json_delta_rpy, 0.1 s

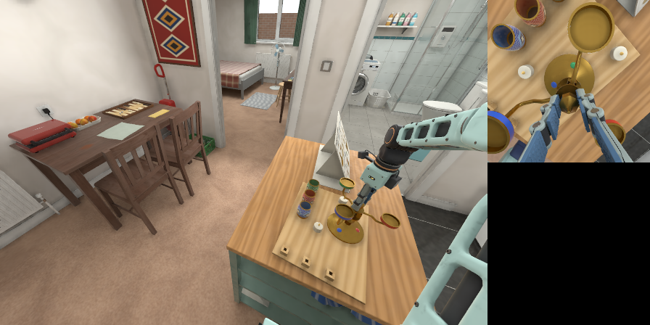R 558 -48 977, 0 1 -100, 82 -57 -1, 28. Base. Camera -2 171 1509, 70 33 -63, 42 -91 0

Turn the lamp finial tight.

{"arm": {"position": {"x": -0.1, "y": 0.8, "z": 0.0}, "rotation": {"roll": -0.3, "pitch": 0.3, "yaw": -12.9}, "grip": 0.00}}
